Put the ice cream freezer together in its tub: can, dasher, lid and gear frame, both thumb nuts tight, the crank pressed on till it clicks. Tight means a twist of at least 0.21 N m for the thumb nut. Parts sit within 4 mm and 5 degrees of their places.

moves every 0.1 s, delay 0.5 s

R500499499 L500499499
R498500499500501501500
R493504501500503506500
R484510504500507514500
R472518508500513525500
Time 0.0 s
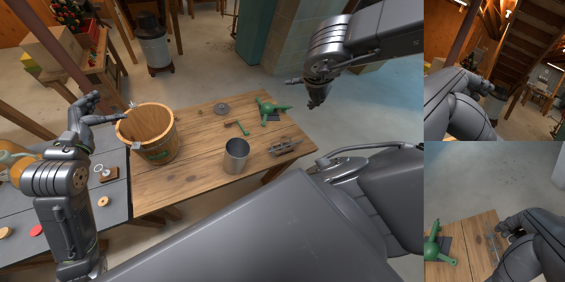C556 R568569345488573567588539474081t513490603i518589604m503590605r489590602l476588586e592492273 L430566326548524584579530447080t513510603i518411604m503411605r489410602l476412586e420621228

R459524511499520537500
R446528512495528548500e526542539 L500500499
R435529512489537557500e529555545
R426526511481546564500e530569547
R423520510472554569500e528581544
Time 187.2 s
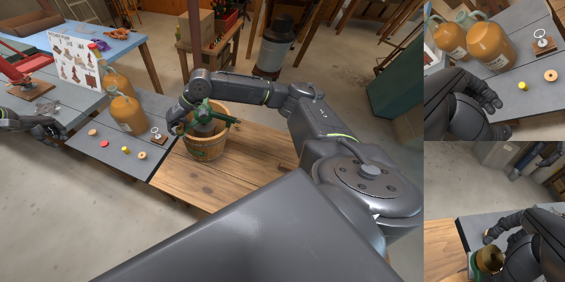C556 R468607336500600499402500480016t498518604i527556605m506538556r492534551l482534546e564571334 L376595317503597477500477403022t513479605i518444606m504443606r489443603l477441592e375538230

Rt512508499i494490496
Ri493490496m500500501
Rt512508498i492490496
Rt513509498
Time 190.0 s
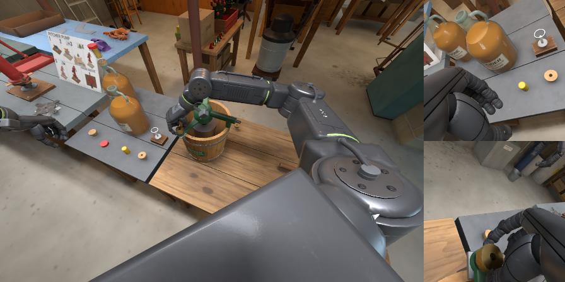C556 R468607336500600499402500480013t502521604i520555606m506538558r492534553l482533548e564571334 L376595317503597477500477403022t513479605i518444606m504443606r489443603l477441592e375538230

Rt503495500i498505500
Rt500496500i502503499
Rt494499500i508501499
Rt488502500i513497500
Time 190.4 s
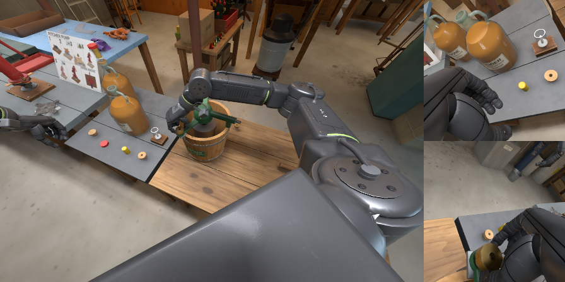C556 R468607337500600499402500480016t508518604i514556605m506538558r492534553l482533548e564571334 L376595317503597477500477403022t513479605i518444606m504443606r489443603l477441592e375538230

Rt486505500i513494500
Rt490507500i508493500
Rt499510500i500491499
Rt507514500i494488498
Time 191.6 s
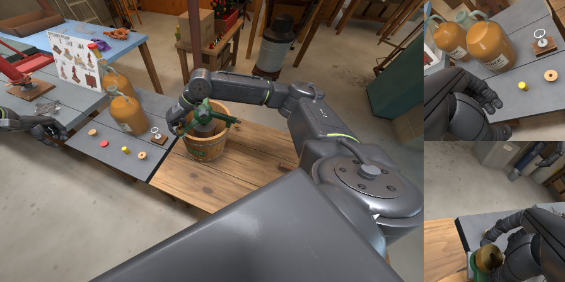C556 R468607336500600499402500480009t499524604i525552606m506538558r492534553l482533548e564571334 L376595317503597477500477403022t513479605i518444606m504443606r489443603l477441592e375538230

Rt512512497i495488496
Rt511512497
Rt505497500i498502500
Rt503495500i499505500
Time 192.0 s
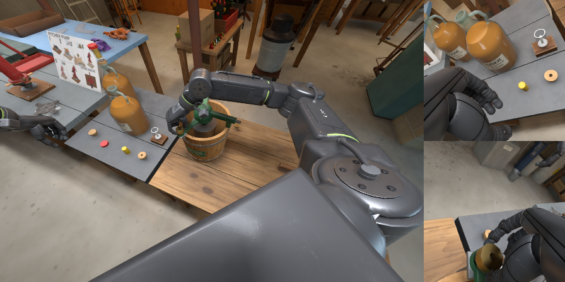C556 R468607336500600499402500480013t503521604i519555605m506538558r492534553l482533548e564571334 L376595317503597477500477403022t513479605i518444606m504443606r489443603l477441592e375538230

Rt502495500i501505500
Rt496497500i505502500
Rt490501500i511498500
Rt486504500i513495500
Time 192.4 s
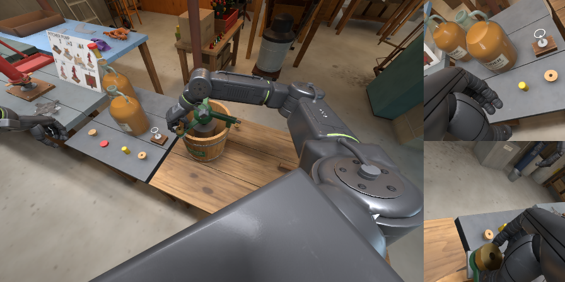C556 R468607337500600499402500480016t509518604i513557605m506538558r492534553l482533548e564571333 L376595317503597477500477403022t513479605i518444606m504443606r489443603l477441592e375538230

Rt488507500i510493500
Rt495509500i503492499
Rt504512500i496489498
Rt510515499i493486496
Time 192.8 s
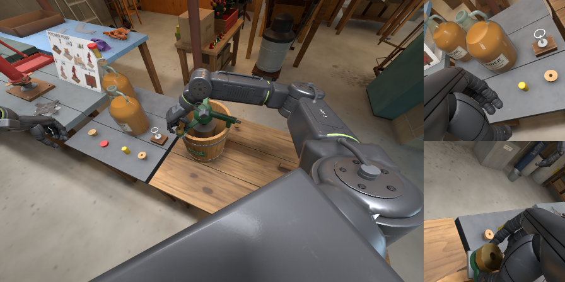C556 R468607336500600499402500480021t507515604i518560605m506538558r492534553l482533548e564571334 L376595317503597477500477403022t513479605i518444606m504443606r489443603l477441592e375538230

Rt512510500i493488497
Rt511508500
Rt511508499i493489496
Rt512508499i493489496
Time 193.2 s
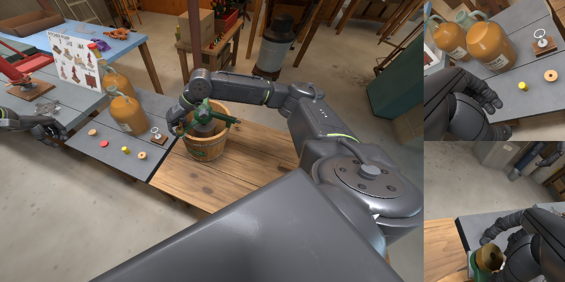C556 R468607336500600499402500480011t497522604i527553605m506538558r492534553l482533548e564571334 L376595317503597477500477403022t513479605i518444606m504443606r489443603l477441592e375538230

Rt513508498i493489495
Rt513509498i493489495
Rt513510498
Rt513511497i495488496
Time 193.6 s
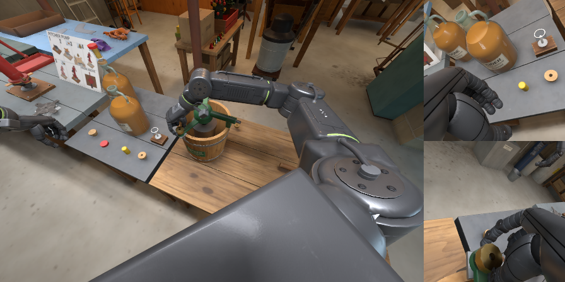C556 R468607336500600499402500480008t499524604i525553606m506538558r492534553l482533548e564571334 L376595317503597477500477403022t513479605i518444606m504443606r489443603l477441592e375538230

hold
Rt507497500i497501500
Rt505495500i499504500
Rt504494501i499505500
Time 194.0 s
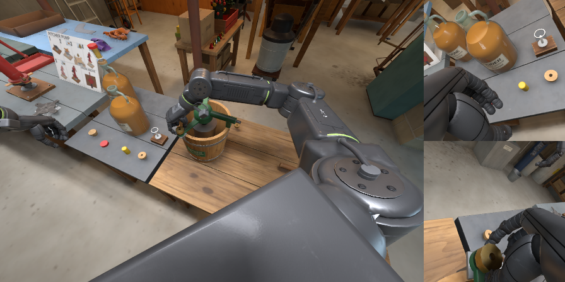C556 R468607336500600499402500480013t503521604i517555605m506538558r492534553l482533548e564571334 L376595317503597477500477403022t513479605i518444606m504443606r489443603l477441592e375538230

Rt500496501i503503500
Rt493499501i509500500
Rt487503500i513496500
Rt486505500i513494500
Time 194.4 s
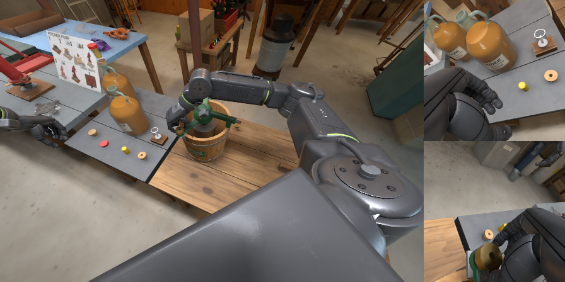C556 R468607336500600499402500480017t508518604i513558605m506538558r492534553l482533548e564571333 L376595317503597477500477403022t513479605i518444606m504443606r489443603l477441592e375538230

Rt491507499i506493499
Rt501511499i498490498
Rt508515499i493487497
Rt510515499i492486497
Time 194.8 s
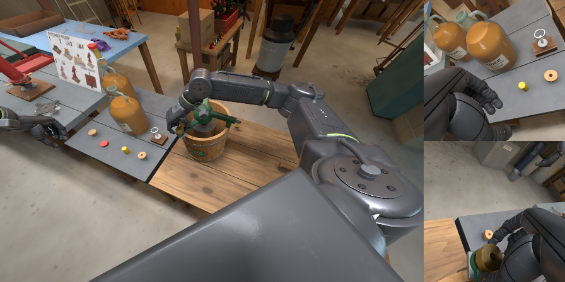C556 R468607336500600499402500480020t505516605i521559605m506538558r492534553l482533548e564571334 L376595317503597477500477403022t513479605i518444606m504443606r489443603l477441592e375538230

Rt511508500i494489497
Rt511508499i494489496
Rt512508499i494490496
Rt513508498i493489495
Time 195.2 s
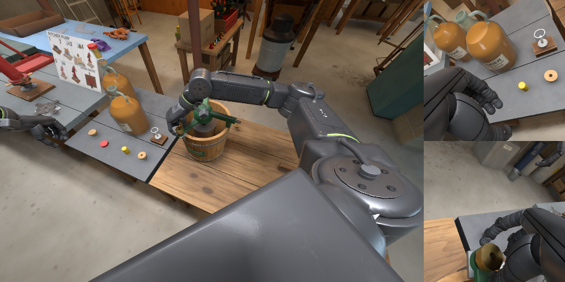C556 R468607336500600499402500480008t498524604i527553605m506538558r492534553l482533548e564571334 L376595317503597477500477403022t513479605i518444606m504443606r489443603l477441592e375538230

Rt513508498i493489495
Rt513509498i493489496
Rt513510498
Rt513511498i496488497
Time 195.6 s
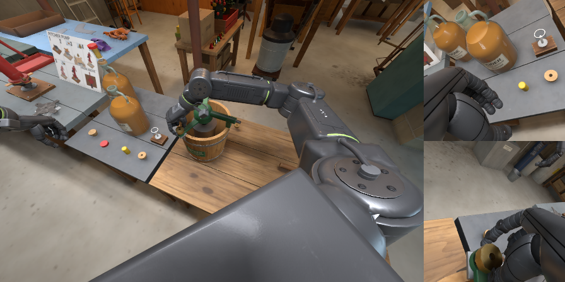C556 R468607336500600499402500480009t500524604i524553606m506538558r492534553l482533548e564571334 L376595317503597477500477403022t513479605i518444606m504443606r489443603l477441592e375538230

R502501499
Rt508495501i497503500
Rt508492501i499505500
Rt505493501i501505500
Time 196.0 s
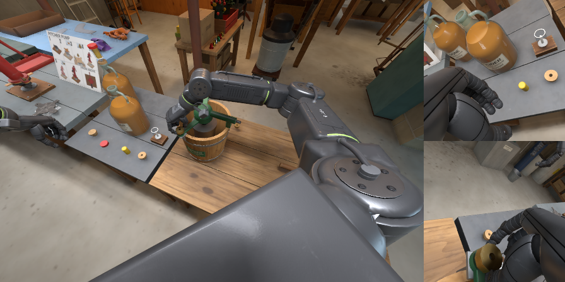C556 R468607336500600499402500480012t503522603i516555605m506538558r492534553l482533548e564571333 L376595317503597477500477403022t513479605i518444606m504443606r489443603l477441592e375538230

Rt498496500i506502499
Rt491501500i512498499
Rt487504500i513494500
Rt489506500i509493500
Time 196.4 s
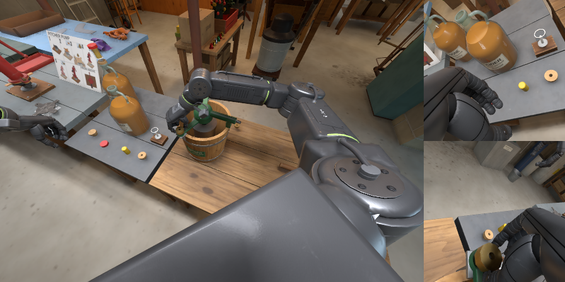C556 R468607337500600499402500480017t507518604i513558606m506538558r492534553l482533548e564571333 L376595317503597477500477403022t513479605i518444606m504443606r489443603l477441592e375538230

Rt497509500i502491499
Rt505513500i495488498
Rt510516499i493487497
Rt512510500i493489497
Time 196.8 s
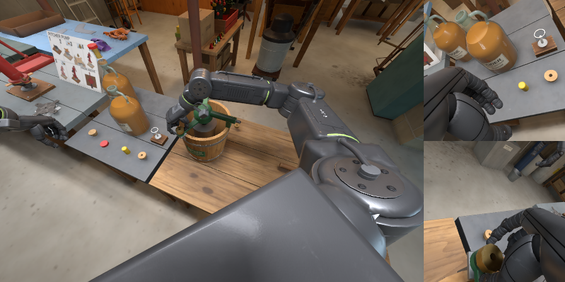C556 R468607336500600499402500480019t501517604i524558605m506538558r492534553l482533548e564571334 L376595317503597477500477403022t513479605i518444606m504443606r489443603l477441592e375538230

Rt511508499
Rt511508499i493490496
Rt512508498
Rt513508498i493490495
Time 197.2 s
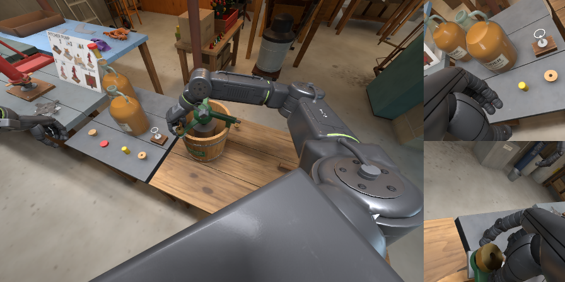C556 R468607336500600499402500480008t498524605i526551605m506538558r492534553l482533548e564571334 L376595317503597477500477403022t513479605i518444606m504443606r489443603l477441592e375538230

Rt514509498i493490496
Rt514510498i493489496
Rt514511498
Ri497488496
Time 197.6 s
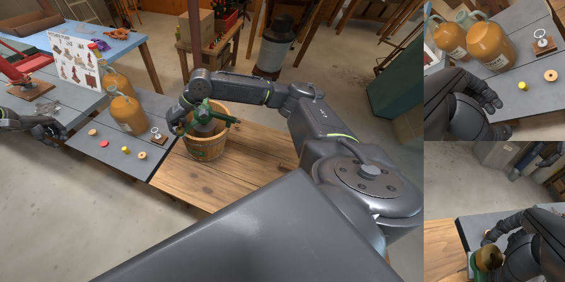C556 R468607336500600499402500480010t500523604i523553606m506538558r492534553l482533548e564571334 L376595317503597477500477403022t513479605i518444606m504443606r489443603l477441592e375539230

Rt509511498i499489497
Rt507503500i498497499
Rt507495501i498504500
Rt507494501i499505500
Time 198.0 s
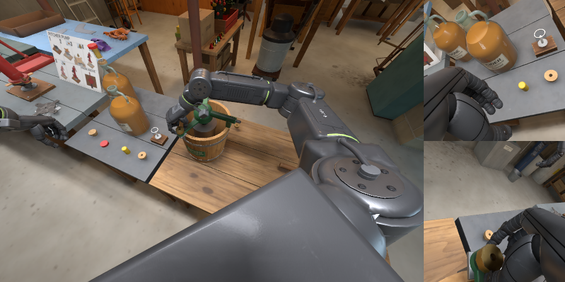C556 R468607336500600499402500480014t504520604i516555606m506538558r492534553l482533548e564571334 L376595317503597477500477403022t513479605i518444606m504443606r489443603l477441592e375538230

hold
hold
hold
Rt501500500
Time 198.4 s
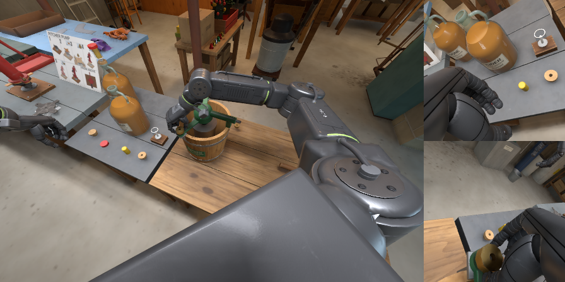C556 R468607337500600499402500480017t506518604i513558606m506538558r492534553l482533548e564571334 L376595317503597477500477403022t513479605i518444606m504443606r489443603l477441592e375538230

Ri500501500m500500501
Rt503500500i500502500m500499504r500500502l500500501
hold
R501499499t503498501i500503500l500500502
R502493498t503495501i500505500r500500502
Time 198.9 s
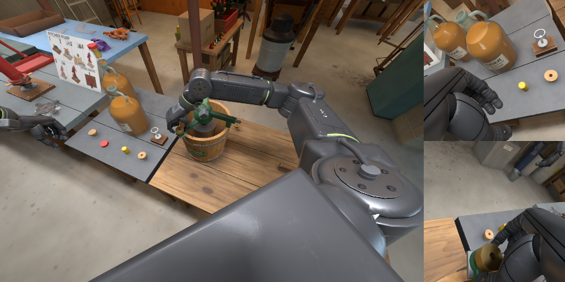C556 R468607336500600499402500480022t510515604i513561606m506538558r492534553l482533548e564571334 L376595317503597477500477403022t513479605i518444606m504443606r489443603l477441592e375538230

R503486498r500500501
R503480498t501497500
R503480498
R502486498t500500499
hold
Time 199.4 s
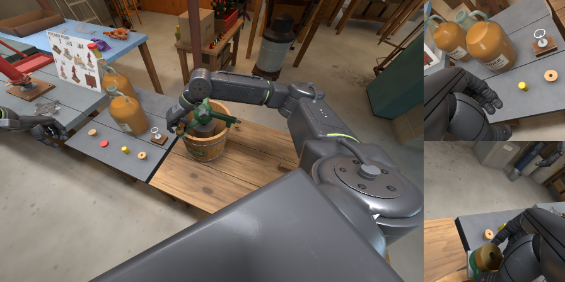C556 R469607336500600499402500480025t512513605i513565606m506537562r492534555l482533550e564571333 L376595317503597477500477403022t513479605i518444606m504443606r489443603l477441592e375538230

hold
Rt499500500
R501499499
hold
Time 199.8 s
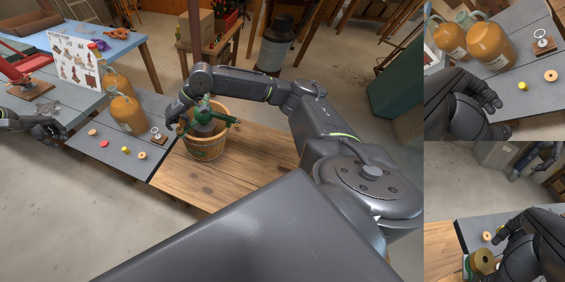C556 R469601336500600499402500480029t513510605i513568606m506537562r492534555l482533550e564568334 L376595317503597477500477403022t513479605i518444606m504443606r489443603l477441592e375538230

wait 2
Rt500498501i501504501m499500505
Rt500491501i503511501m499505521
Rt500484500i504514500m499525537
Rt500483498i504515498m502545535
Rt500488498i502508498m503543521
Rm500527505
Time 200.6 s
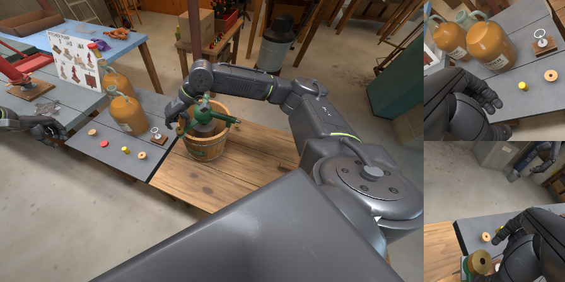C556 R469600336500600499402500480029t512511604i513568606m506537562r492534555l482533550e564568334 L376595317503597477500477403022t513479605i518444606m504443606r489443603l477441592e375538230

Ri502502499m499514500
hold
Ri500501500
R501501499t500505501i500491501m500492500
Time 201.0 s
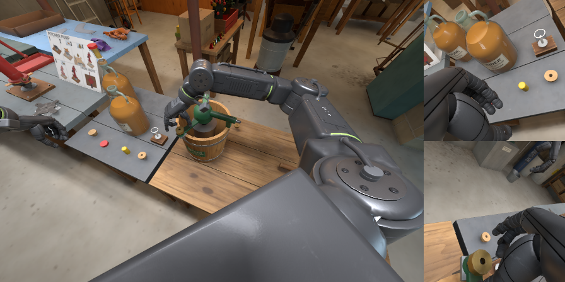C556 R469600336500600499402500480071t512494604i518586605m506568604r492534555l482533550e564568334 L376595317503597477500477403022t513479605i518444606m504443606r489443603l477441592e375538230

R501502499t500511501i500484501m500488500
R501504499501500500500t500513501m500488500
R501505499t500512500i500489500m500488500
R501506499t500511500i500494500m500488500
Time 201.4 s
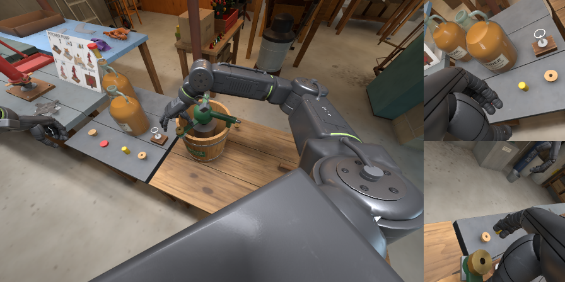C556 R469600336500600499402500480081t512490603i520589604m505589605r492534555l482533550e564568334 L376595317503597477500477403022t513479605i518444606m504443606r489443603l477441592e375538230

R501506500t500505500i500494500m500495500
R500506500t500505500i500496500m500495500
R500507500t500504500i500497500
R500508499t500504500
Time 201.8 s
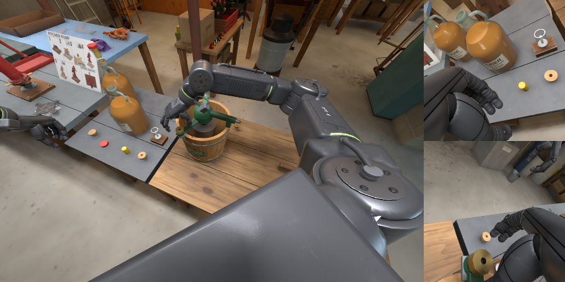C556 R469601336500600500402500480061t512502605i520574605m505576605r492534555l482533550e565569334 L376595317503597477500477403022t513479605i518444606m504443606r489443603l477441592e375538230

R501509499t501507499i500496499m500497499l501500499
R501508499t500501500i500499500m501500500l501500500
Rm500501500
R501502499i500502501
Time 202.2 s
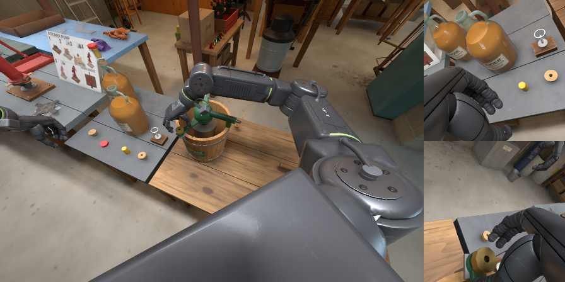C556 R469603336500600500402500480044t512510605i520567605m505567605r492534555l482533550e565569334 L376595317503597477500477403022t513479605i518444606m504443606r489443603l477441592e375538230

hold
Rt500505500i500495500m500495500
Rm500495500
Rt500505500i500494500m500495500
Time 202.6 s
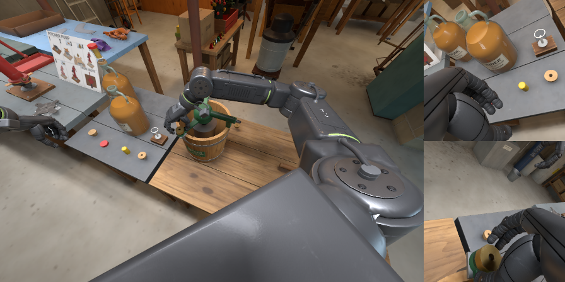C556 R469606336500600500402500480038t513514604i520564605m506565605r492534555l482533550e565571333 L376595317503597477500477403022t513479605i518444606m504443606r489443603l477441592e375538230

Rt500505500i500494500m500495500
Ri500495500m500496500
Rt500499500i500499500m500495500
Rt501508498i499495499m500497499
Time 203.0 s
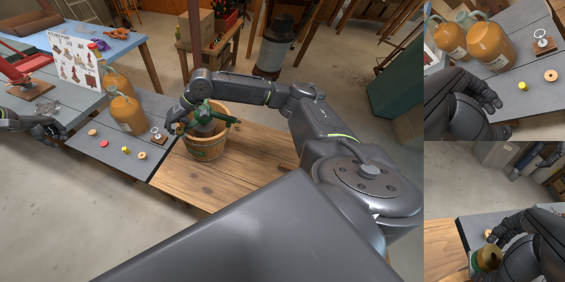C556 R469607336500600500402500480033t513516605i520562605m505562605r492534555l483533550e565571333 L376595317503597477500477403022t513479605i518444606m504443606r489443603l477441592e375538230

Rt502524492i498487496m500491496r500500498l500500498
Rt503531489i498484495m500488495
Rt503529489r500500497
Ri498484495m499487495l501500498
Rr500500498
Rr500500498l500500498
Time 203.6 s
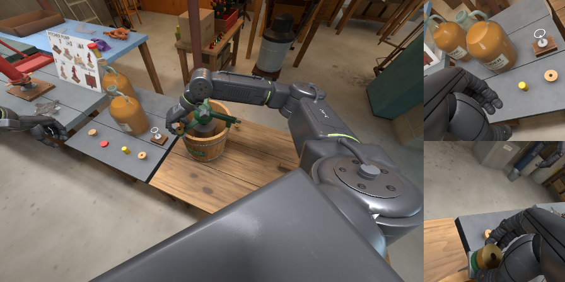C556 R469607336500600500402500480024t512520604i520557605m505557605r492534554l482533549e565571333 L376595317503597477500477403022t513479605i518444606m504443606r489443603l477441592e375538230

hold
R501499499t504528490r500500498l500500498
hold
Rr500500498l500501498
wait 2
R501499499500505500500t505528489r499501499l500501499
R501499499500510500500
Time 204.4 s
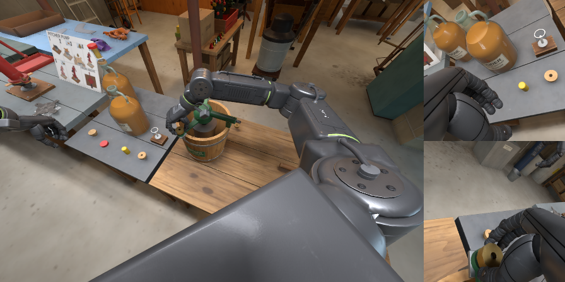C556 R469607336500600500402500480024t512521604i521557605m505557605r492533549l482533544e565571333 L376595317503597477500477403022t513479605i518444606m504443606r489443603l477441592e375538230

R501499499500514500500
R501499499501515500500e504497500
R501499499501516500500r500501499
R501499499500516500500
R501499499500516500500
R501499499500516501500
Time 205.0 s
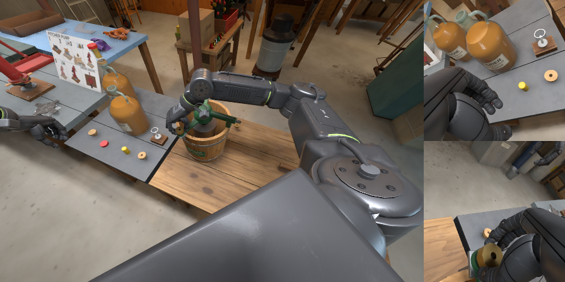C556 R469607336500600500401500486024t512521604i521557605m505557605r491534548l482534543e566571333 L376595317503597477500477403022t513479605i518444606m504443606r489443603l477441592e375538230

R501499499500516501500
R501499499500516500500
R500499499500516500500
R500499499500516500500t506530488i497482494m500486494r500501500l500501500
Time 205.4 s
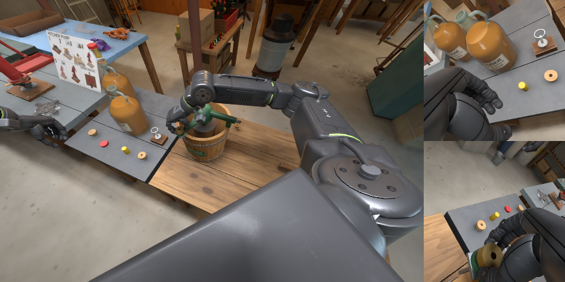C556 R469606336500600500400500503024t512521604i521557605m505557605r491535547l482535543e567570333 L376595317503597477500477403022t513479605i518444606m504443606r489443603l477441592e375538230

R500499499500516500500t507533486i496481493m500484493
R501499499500517500500t508537483i496479492m499482492
R501499499500517500500t509538481i496478491
R501499500501517500500
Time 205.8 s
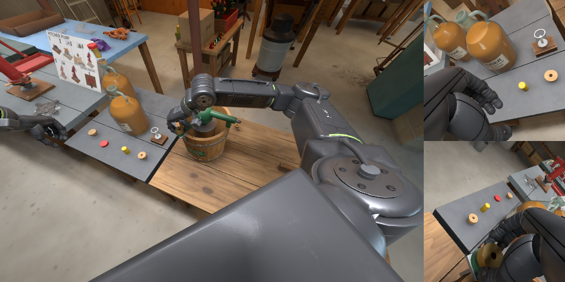C556 R469606336500600500402500521024t511521604i521557605m505557605r491535547l482535543e567571333 L376595317503597477500477403022t513479605i518444606m504443606r489443603l477441592e375538230

R501499500501516500500e493495503
R501499500500515500500e492491504
R501499500500511500500
hold
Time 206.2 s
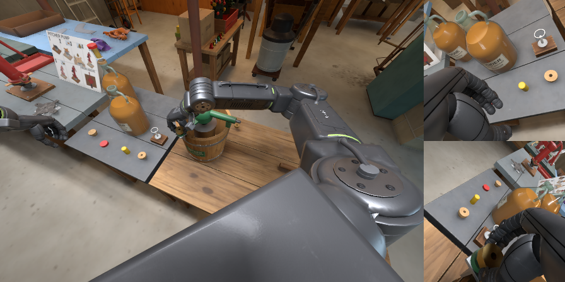C556 R469606336500600500407500538023t510521604i520556605m505557605r492536547l482535543e565572333 L376595317503597477500477403022t513479605i518444606m504443606r489443603l477441592e375538230

hold
hold
hold
Rt508530488i499483494m501486494
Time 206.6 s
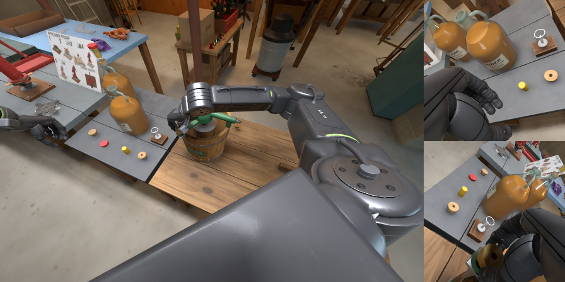C556 R469607336500600500415500553023t510521604i519557605m504557605r492536547l482535543e564570334 L376595317503597477500477403022t513479605i518444606m504443606r489443603l477441592e375538230

Rt502511498i500494499m500495499
Rt499500500i500501500m499500500
Rt499499500m499501500
Rt500499500i499502500m500502500
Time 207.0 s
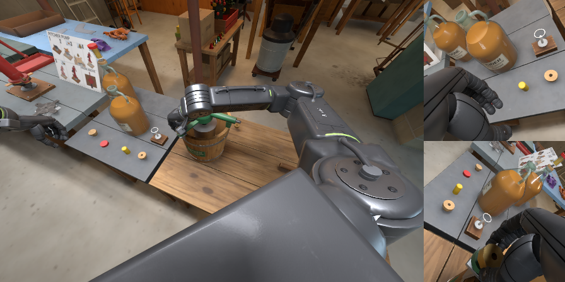C556 R469607336500600500417500556023t510521604i518557605m504557605r492536547l482535543e564570334 L376595317503597477500477403022t513479605i518444606m504443606r489443603l477441592e375538230

Rt500499500i499502500m500502500
Rt500494499i499505500m500505500r500499501l500499501
Rt501493500i500507500m501507500r500499504l500500502
Rt502496500i501505500m501505500r500499503l500499503
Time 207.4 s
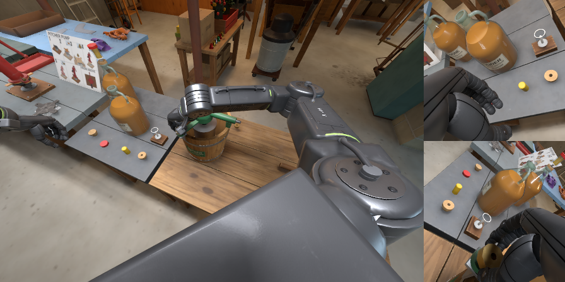C556 R469606336500600500417500556027t510519605i519558606m503558605r492536547l482535543e563570334 L376595317503597477500477403022t513479605i518444606m504443606r489443603l477441592e375538230

Rm501502500r500499506l501498505
Ri501500500m501500500
Rt501501500m501500500l500500501
Rr500500502l500500501
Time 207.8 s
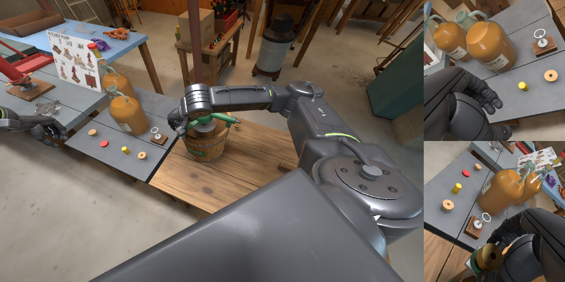C556 R469606336500600500417500556037t510514604i518563606m504563605r492535549l481535544e563570334 L376595317503597477500477403022t513479605i518444606m504443606r489443603l477441592e375538230

Rl500500501
Rl501499502
hold
hold
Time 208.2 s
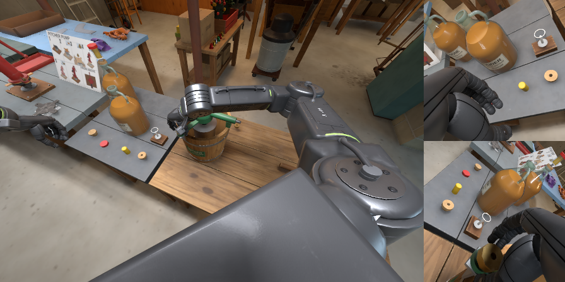C556 R469606336500600500417500556040t512513604i520566606m505565605r492534555l482533549e563570334 L376595317503597477500477403022t513479605i518444606m504443606r489443603l477441592e375538230

R501499499500497500500
R501499499500493500500
R501499500500487500500
R501500500500481500500
R501499500500477501500
R501499499500475501500e507492500
R501499499500475501500
R501499499500475500500
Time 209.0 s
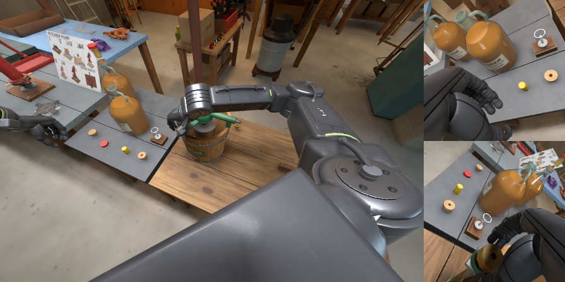C556 R469606336500600500415500553040t513513604i520566606m505565605r492534556l482532550e564570334 L376595317503597477500477403022t513479605i518444606m504443606r489443603l477441592e375538230

R501499499500475500500
R501499499500475500500
R501500499500476500500
R501499499500477501500
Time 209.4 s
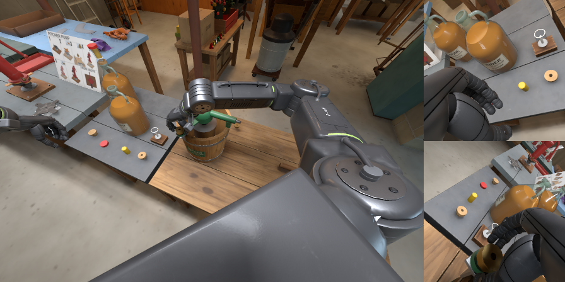C556 R469606336500600500405500530040t513513604i520566606m505565605r492534556l482532550e567568333 L376595317503597477500477403022t513479605i518444606m504443606r489443603l477441592e375538230

R501499499500481501500
R501499499500486500500
R501499500500492500500
hold
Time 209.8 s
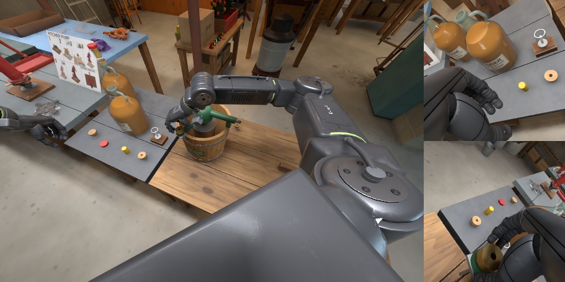C556 R469606336500600500400500503040t513513604i520566606m505565605r492534556l482532550e567567334 L376595317503597477500477403022t513479605i518444606m504443606r489443603l477441592e375538230

hold
R501500499
hold
Rt500505500i500494500m500495500
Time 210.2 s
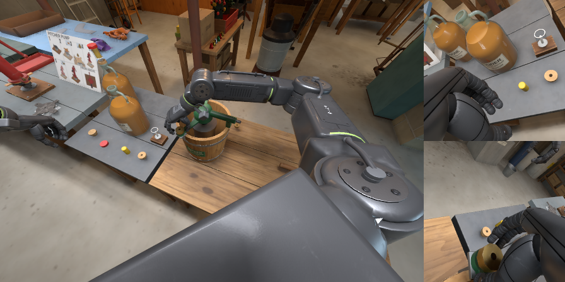C556 R469606336500600500402500483040t513513604i520566606m505565605r492534556l482532550e565567334 L376595317503597477500477403022t513479605i518444606m504443606r489443603l477441592e375538230

hold
Rt500505500i500494500m500495500
Rt500504500i500493500m500495500
Rt500504500i500494500m500495500
Rt500499500i500498499m500497500
